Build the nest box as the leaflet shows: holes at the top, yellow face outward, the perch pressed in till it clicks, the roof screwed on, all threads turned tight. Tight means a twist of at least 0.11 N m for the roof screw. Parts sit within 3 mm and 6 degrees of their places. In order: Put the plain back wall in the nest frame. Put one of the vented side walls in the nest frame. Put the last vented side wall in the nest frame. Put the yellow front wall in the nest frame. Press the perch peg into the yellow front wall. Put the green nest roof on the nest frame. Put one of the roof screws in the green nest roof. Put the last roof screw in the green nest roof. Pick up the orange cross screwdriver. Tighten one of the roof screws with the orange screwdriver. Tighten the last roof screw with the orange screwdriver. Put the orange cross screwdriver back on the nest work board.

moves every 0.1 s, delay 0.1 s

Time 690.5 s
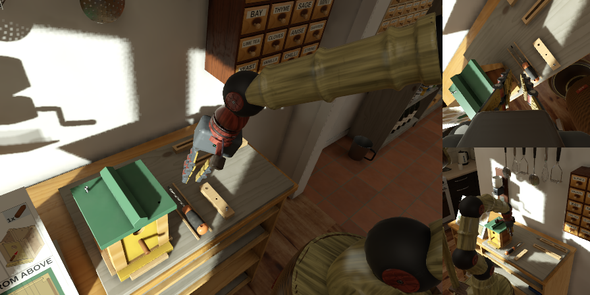C543 R497634371471595513595529508022e595519312

R540530509498470481500
R540534509497471482500
R538538508496474484500
R529539506497480489500
R518536504498486494500
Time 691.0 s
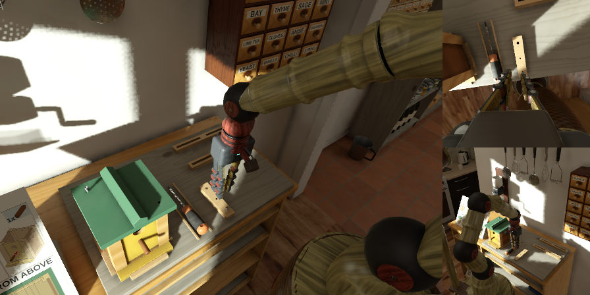C543 R516652376496600501584502554022e585520321

R509526502499493497500
R504517500
R501507500
hold
hold
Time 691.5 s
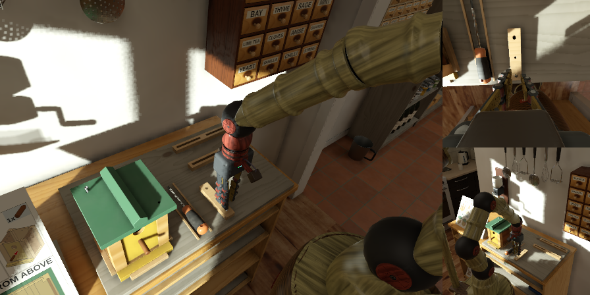C543 R519663377500600500579500561022e578523327

hold
hold
hold
R500499500
hold
R501499500
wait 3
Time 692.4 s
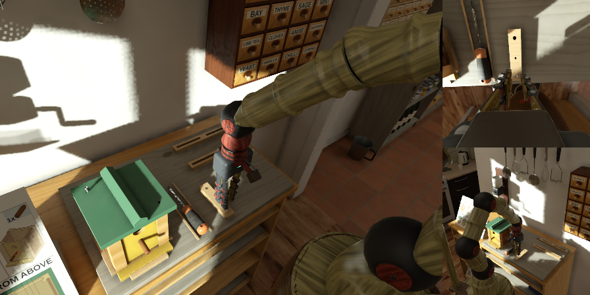C543 R518663377500600500579500561022e578523327

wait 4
R501504500500499500500
R502510499
R502513499500500501500
R502512499500500501486
R502510500
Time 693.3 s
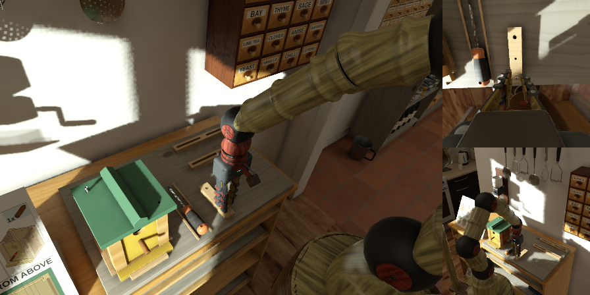C543 R519667376500600500579500562022e576525328

R501507500
R501503500
hold
hold
hold
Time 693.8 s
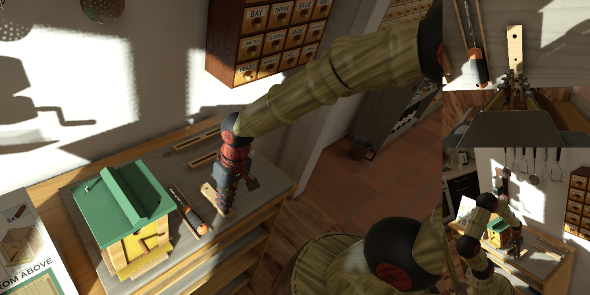C543 R519670376500600500578500562009e574526330

hold
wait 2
R501487500
R500474499
R495459497
R490451494
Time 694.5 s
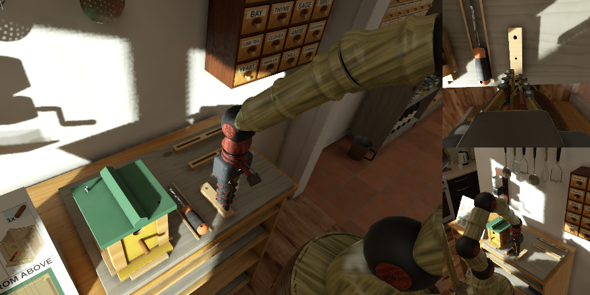C543 R518662376499600500578501562009e579523326

R482446491
R476446488
R473448486
R471450485
R468452484500500500500
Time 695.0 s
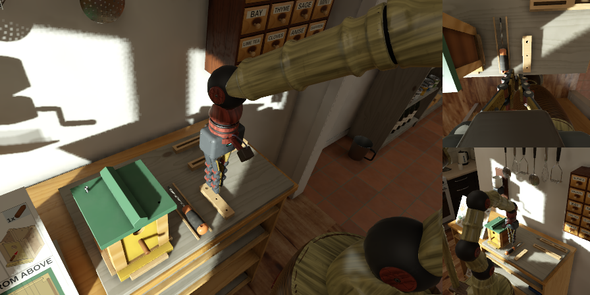C543 R508638370499600501578500562009e584518320

R466453483
R463457481
R460462479499500500500
R457472477
R456485476
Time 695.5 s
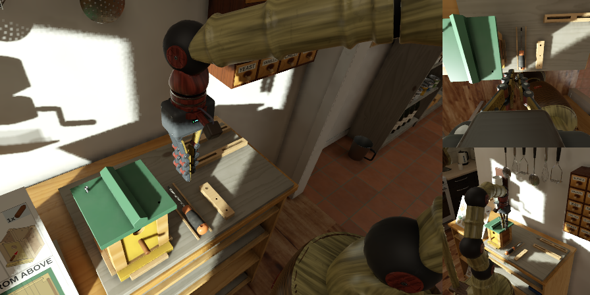C543 R486615358500600501578499562009e579514319

R463503479
R472515485
R486518492
R496514498
R502507500
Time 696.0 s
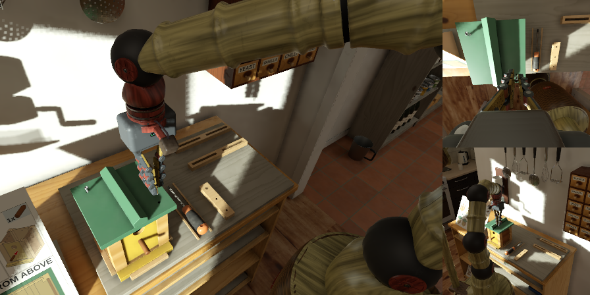C543 R474620351501600501578499562009e569516321

hold
hold
hold
hold
hold
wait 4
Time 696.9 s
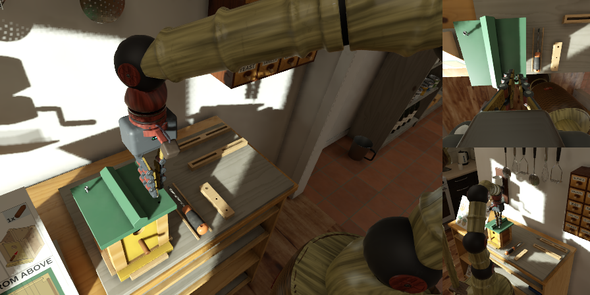C543 R474622351500600500578500562009e569517321

R502502499
R503505498
R504507498
R503505499
R502502500
hold
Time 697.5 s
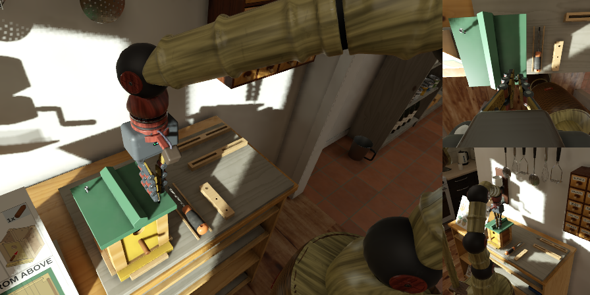C543 R475625350500600500578500562009e569517321

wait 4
R502498500
hold
hold
R502500500
R502502499
R503504499
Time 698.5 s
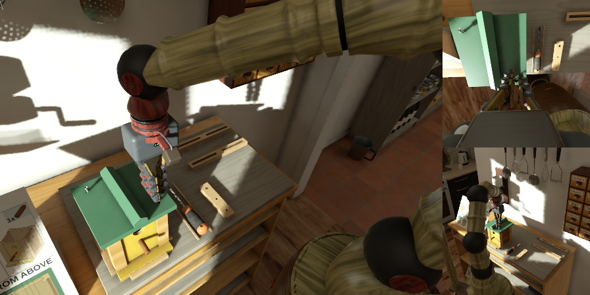C543 R475625350500600500578500562009e569517321

R502504500
R501504501
R501504500
R501504500
R501503500
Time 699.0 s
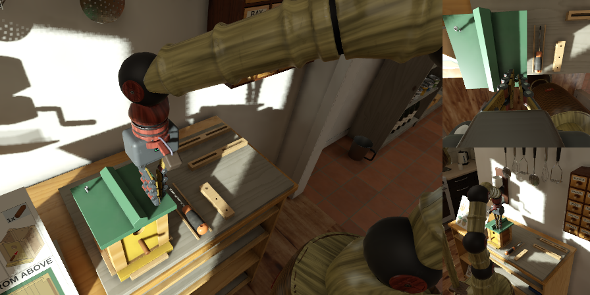C543 R475628350500600500578500562009e568518321

R502503500
R502503500
R502503500
R502498500
hold
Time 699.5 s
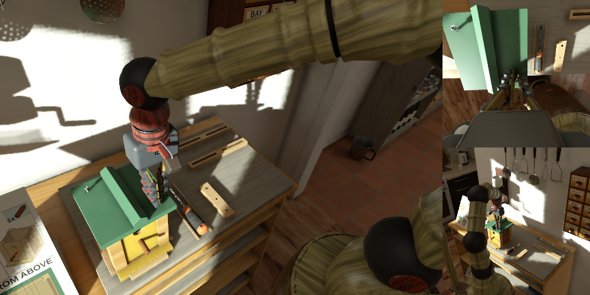C543 R475630350499600500578500562009e567518321

hold
hold
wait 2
R502498501500520500500
R504498501500540500500
R504498501500550500500
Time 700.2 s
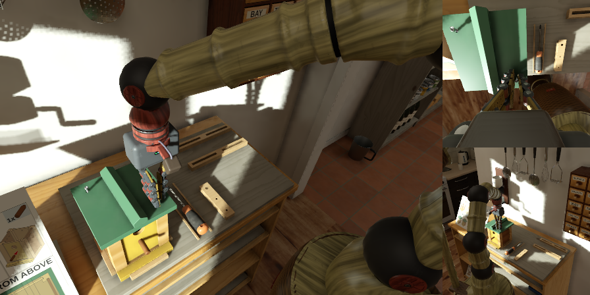C543 R475630350500600500588500547009e568518321

R505498500501551500500
R505498500501552500500
R505498499500551500500
R504498499500551500500
R504498498500551500500
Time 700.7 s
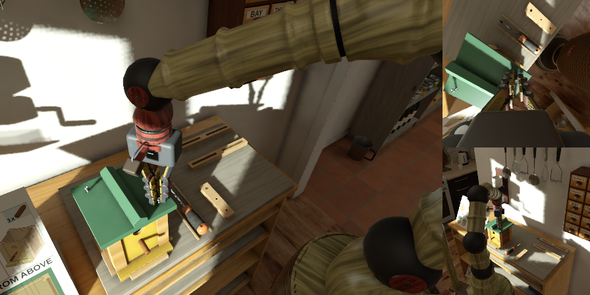C543 R477630350500600500591501459009e569517321

R504498498500551500500
R504498498500551500500
R503498497500551500500
R503498497500548500500
R502498498500531500500
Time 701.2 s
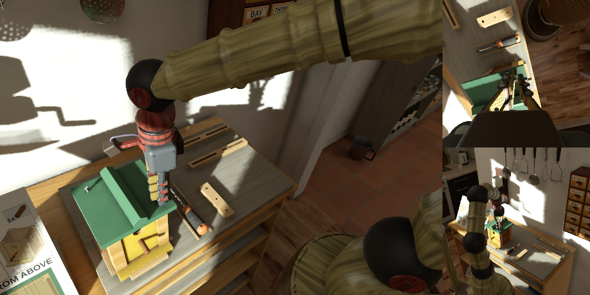C543 R478630349499600500523500403009e570517320

hold
R502498500500502499500
hold
hold
R502498500500499501511
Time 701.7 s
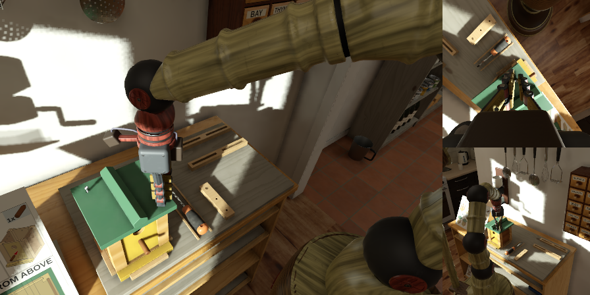C543 R478630349500600500504500400009e569517320

hold
R502498500500500500500
hold
hold
R501498500
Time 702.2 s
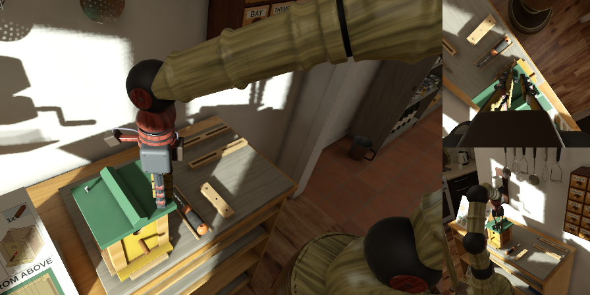C543 R478630349500600500505500400020e569517320

hold
hold
hold
R501488500500499500529
R502477501501496501500
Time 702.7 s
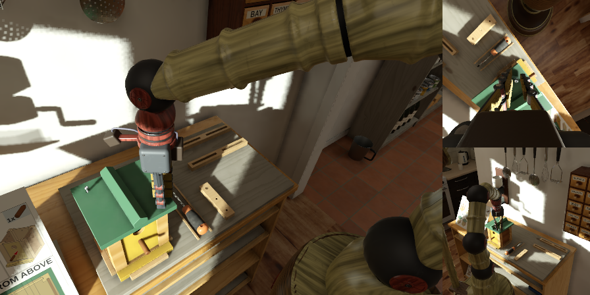C543 R478629349500600500505500400020e570517320

R506470502504485502500
R512472503506472503500
R515476505508464504500
R517482506510461503500
R519488507512461501500
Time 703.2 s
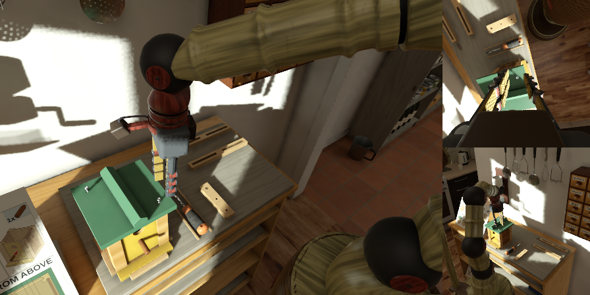C543 R482617350493599509544511411041e580514317

R518492507512461500500
R518496507513461499500
R517499507514461498500
R517501506515462497500
R516503505516463496500e525506493
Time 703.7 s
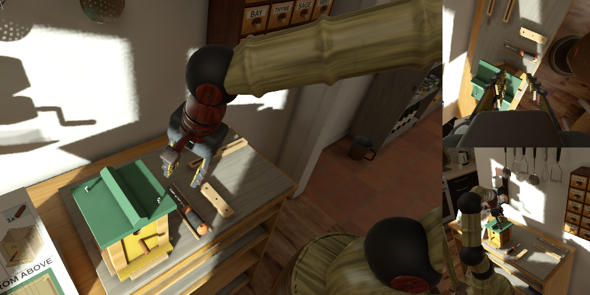C543 R491615354480595525592526472049e600513311

R515505505517463494500
R513507505517463493500
R512507505518464492500
R511508504519465491500
R510509503520466490500
